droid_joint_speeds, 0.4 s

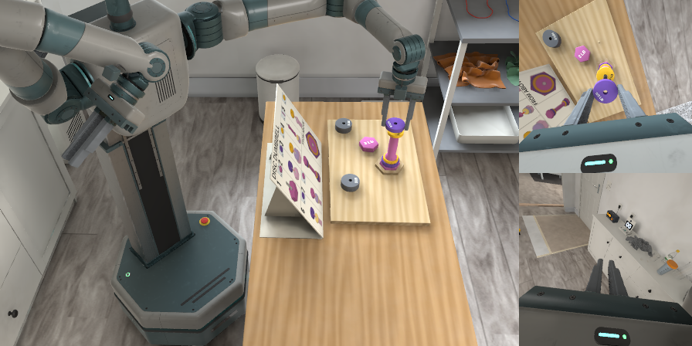R joints 155 21 -129 134 -55 111 -23, 359 -323 535, -3 -85 -52, -99 -6 16, 14. L joints 89 71 -89 91 89 -90 139, 574 549 226, 0 0 -100, 87 49 0, 57. Torso joints 775. Base. Camera 1234 -529 1290, -54 44 -72, 67 74 -5

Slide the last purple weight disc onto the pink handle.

[0.00, 0.00, 0.00, 0.00, 0.00, 0.00, 0.00, 0.89, -0.05, 0.04, 0.01, -0.03, 0.00, 0.04, -0.05, 0.63, 0.000, 0.000, 0.000, 0.000]
